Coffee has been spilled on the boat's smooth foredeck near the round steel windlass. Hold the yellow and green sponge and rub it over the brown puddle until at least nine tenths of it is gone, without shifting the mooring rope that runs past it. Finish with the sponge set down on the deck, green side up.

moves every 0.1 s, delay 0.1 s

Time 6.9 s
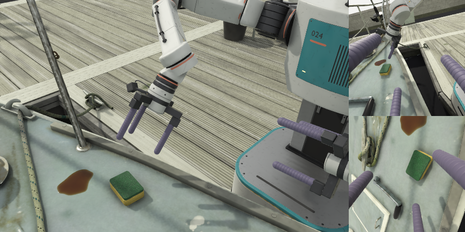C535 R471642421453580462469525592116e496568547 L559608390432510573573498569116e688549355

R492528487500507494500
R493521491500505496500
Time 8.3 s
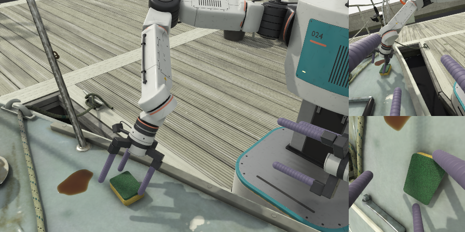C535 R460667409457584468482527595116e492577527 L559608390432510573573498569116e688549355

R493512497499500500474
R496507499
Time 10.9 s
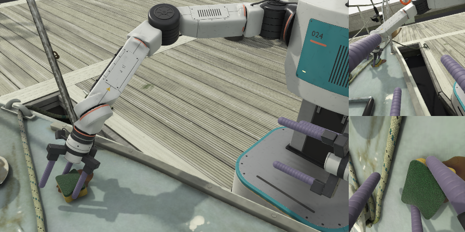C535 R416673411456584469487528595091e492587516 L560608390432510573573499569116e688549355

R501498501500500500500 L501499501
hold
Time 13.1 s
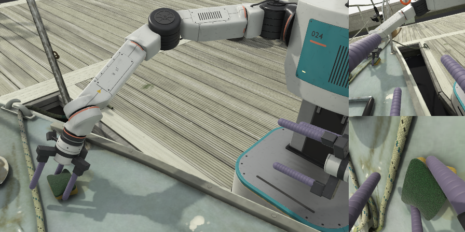C535 R412674411455584471489527596091e492588512 L560609390432510573573498569116e688549355

R533500516 L500497503
R534500523
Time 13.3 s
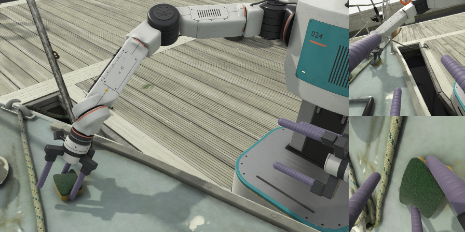C535 R416674412455584470488528595090e491586515 L560609390432510572573498569116e688549355

R529501527 L500498502
R521501525 L501498502
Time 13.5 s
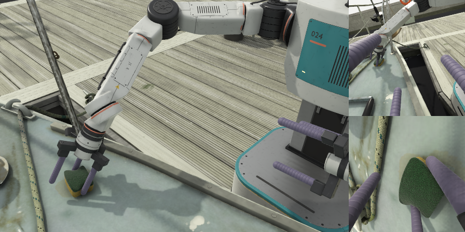C535 R425674418455584470489528595091e491583526 L560608390432510573573499569116e688549356

R511502515
hold
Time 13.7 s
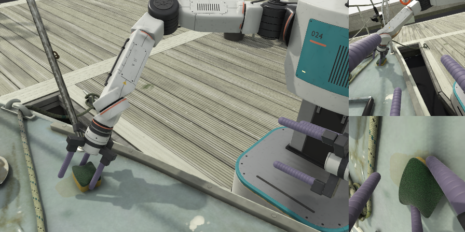C535 R427674422455584470489528595090e491582529 L560608391432510573573499568116e688549356

L499499500
R501501501
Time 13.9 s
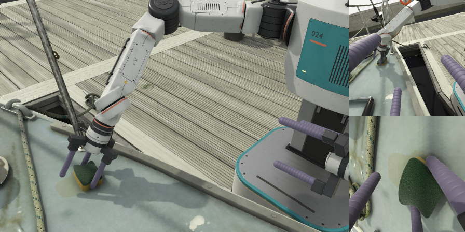C535 R427674422455584470489528595090e491583529 L560608390432510573573499569116e688549356

hold
R504498502
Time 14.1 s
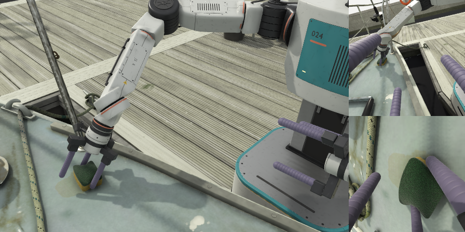C535 R427674421455584470489528595091e491583529 L560609390432510573573498569116e688549355

R508492500
R514487496
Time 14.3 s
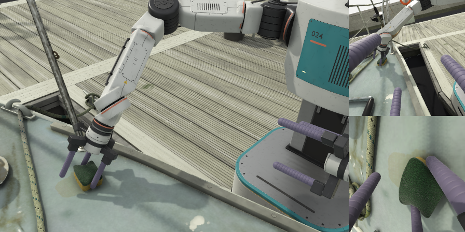C535 R428674421455584470489528595091e491582529 L560609390432510573573498569116e688549355

R522485491
R528487487
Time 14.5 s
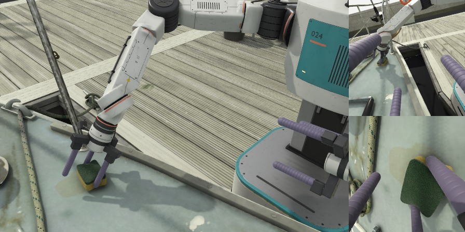C535 R433670419455584470489528595091e491580529 L560608390432510573573499569116e688549355

R533493484
R533499485
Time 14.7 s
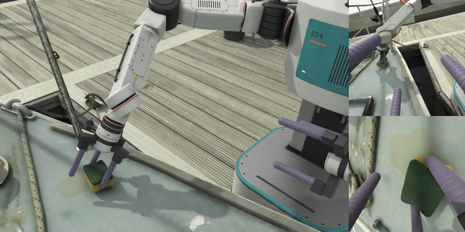C535 R438669416455584470489528595091e491579529 L560608390432510573573499569116e688549355

R528504488
R521508491
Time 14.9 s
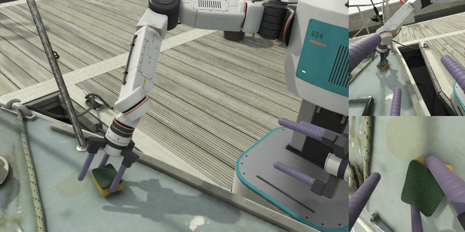C535 R445669413455584470489528595091e491578526 L560608390432510573573498569116e688549355

R514510495
R507508499
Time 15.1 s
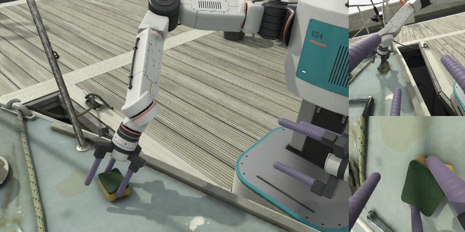C535 R449671410455584470489528595091e491578524 L560609390432510573573498569116e688549355

R503504501
hold
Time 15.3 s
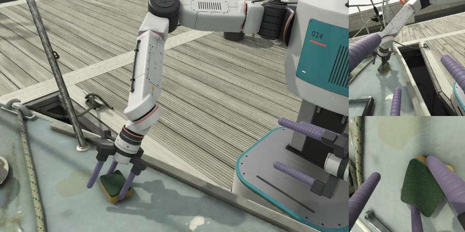C535 R450673410455584470489528595091e491579523 L560608390432510573573498569116e688549355

hold
R500499501500500500525
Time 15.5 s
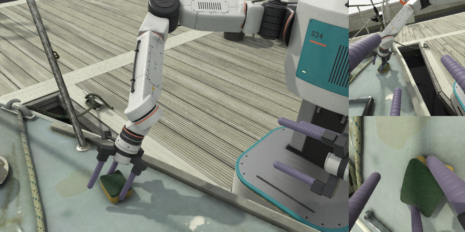C535 R450673410455584470489528595091e491579523 L560608390432510573573499569116e688549355

R500499501
hold
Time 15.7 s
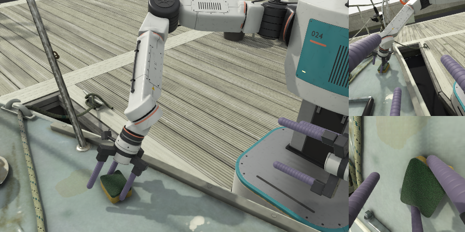C535 R450673410455584470489528595103e491579523 L560608390432510573573498569116e688549355

hold
R501495502
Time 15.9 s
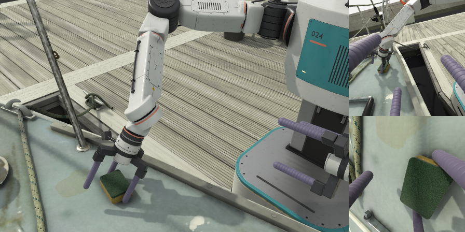C535 R450673410455584470489528595116e491579523 L560609390432510573573498569116e688549355

R503488504
R506479507
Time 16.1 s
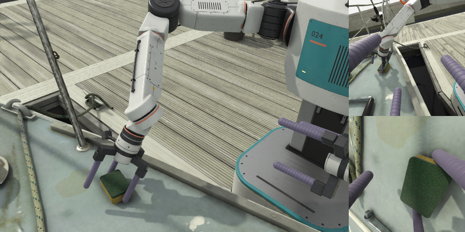C535 R451672410455584470489528595116e491579523 L560609390432510573573498569116e688549355

R510470509
R513463511
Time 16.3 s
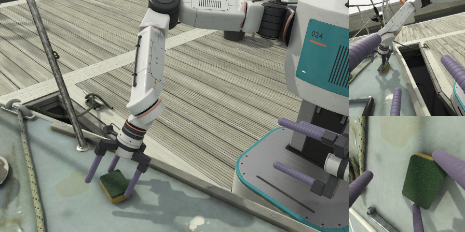C535 R452667411455584470489528595116e491577525 L560608390432510573573498569116e688549355

R516457512
R518456514
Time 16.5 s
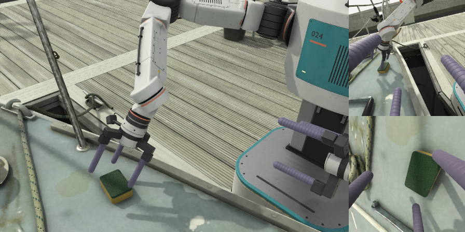C535 R456659414455584470489528595116e492573529 L560608390432510573573498569116e688549355

R517458514
R515464512
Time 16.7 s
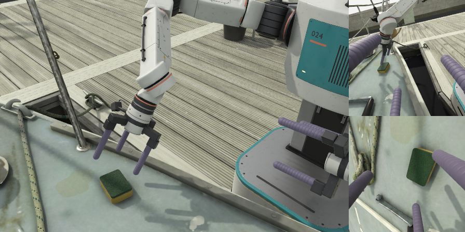C535 R461647417455584470489528595116e494567536 L560608390432510573573499569116e688549355

R512471510
R509478508
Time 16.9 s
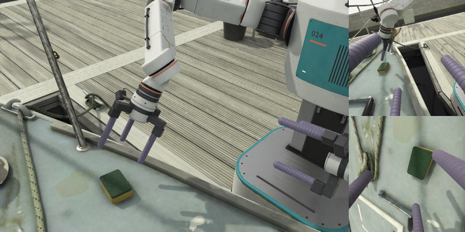C535 R463642418455584470489528595116e494566537 L560608390432510573573498569116e688549355

R504488505
hold
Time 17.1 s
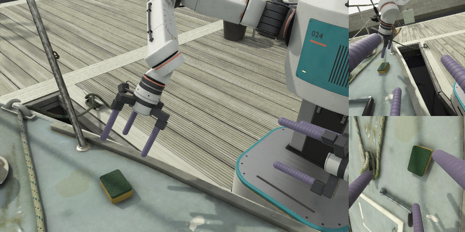C535 R465638420455584470489528595116e495564540 L560608390432510573573498569116e688549355

hold
hold
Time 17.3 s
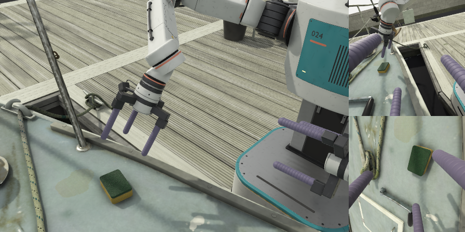C535 R465638420455584470489528595116e495564540 L560608390432510573573498569116e688549355

hold
hold
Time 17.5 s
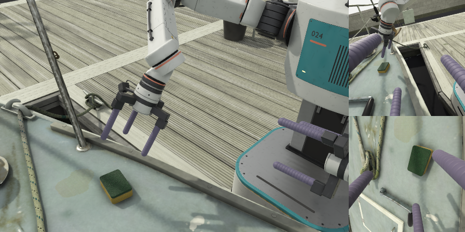C535 R465638420455584470489528595116e495564540 L560609390432510573573498569116e688549355

R500498503
R499497503
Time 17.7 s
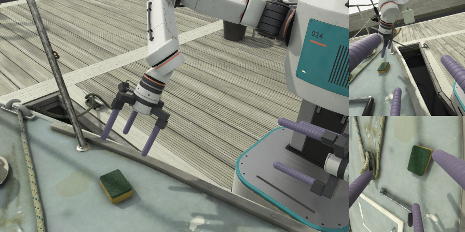C535 R465638420455584470489528595116e495564540 L560608390432510573573498569116e688549355

R499497503
hold
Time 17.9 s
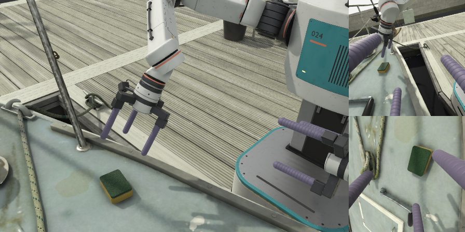C535 R464638420455584470489528595116e495564540 L560608390432510573573498569116e688549355

hold
hold
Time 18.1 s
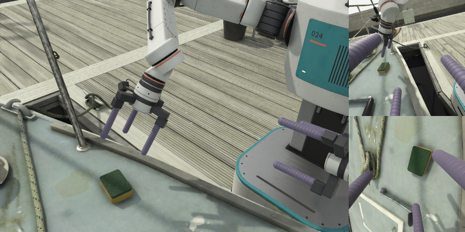C535 R465638420455584470489528595116e495564540 L560608390432510573573498569116e688549355

hold
hold
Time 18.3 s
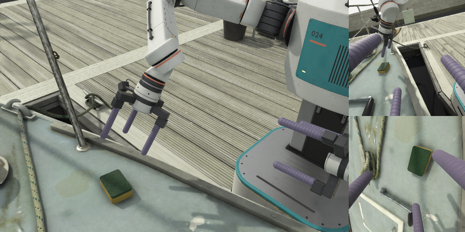C535 R465638420455584470489528595116e495564540 L560608390432510573573498569116e688549355

hold
hold
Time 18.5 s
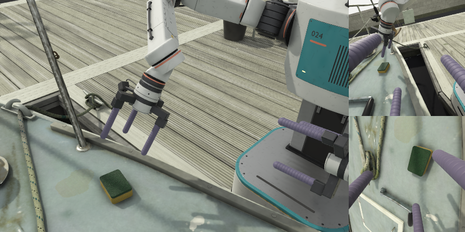C535 R465638420455584470489528595116e495564540 L560608390432510573573498569116e688549355

hold
hold
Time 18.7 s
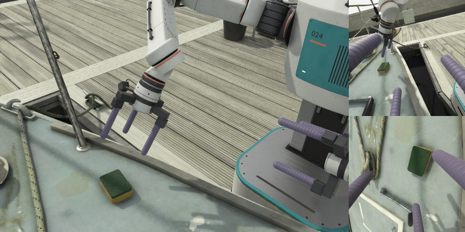C535 R465638420455584470489528595116e495564540 L560608390432510573573498569116e688549355

hold
hold
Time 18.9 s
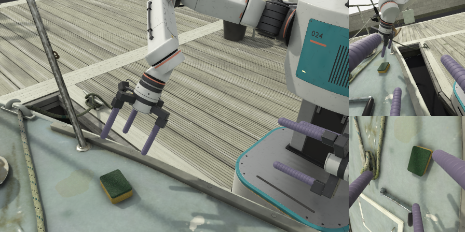C535 R465638420455584470489528595116e495564540 L560608390432510573573498569116e688549355

hold
hold
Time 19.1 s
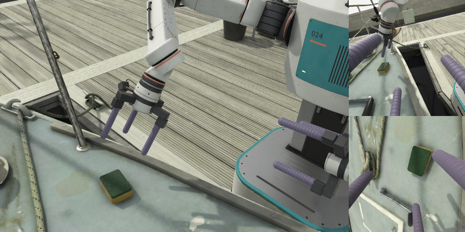C535 R465638420455584470489528595116e495564540 L560608390432510573573498569116e688549355

hold
hold
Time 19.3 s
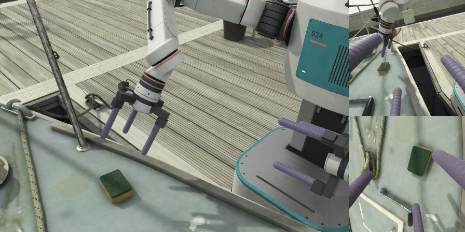C535 R465638420455584470489528595116e495564540 L560608390432510573573498569116e688549355

done
